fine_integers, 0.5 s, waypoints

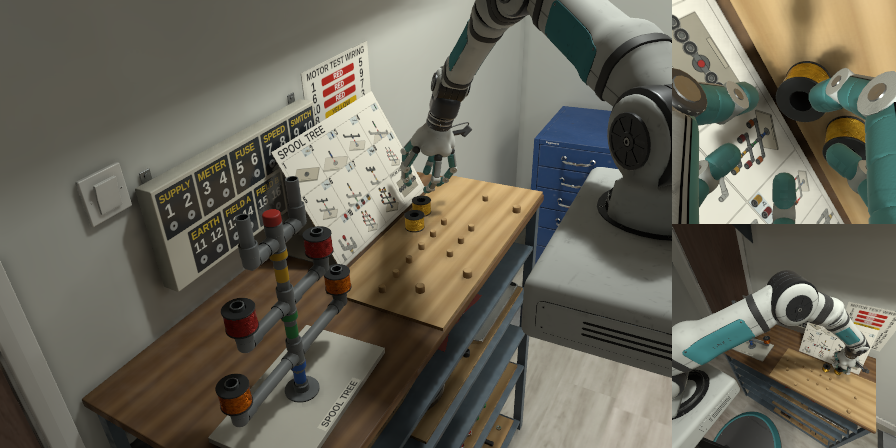R 611 -443 105, 30 0 -95, -15 99 -4, 64, tips 0 -40 146, 38 -12 146, 23 32 146, -24 33 146, -38 -13 146. Base. Camera 12 757 767, 51 -70 -50, -84 -54 -10
61059,-44273,10503,-2245,28286,-304,6391,0,-3985,14637,3792,-1240,14628,2327,3238,14636,-2353,3252,14648,-3831,-1271,14614,0,0,0

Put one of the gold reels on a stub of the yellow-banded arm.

61084,-43923,3604,-2242,28287,-302,6412,0,-4037,14635,3802,-1235,14622,2326,3249,14630,-2364,3257,14643,-3840,-1275,14608,0,0,-2
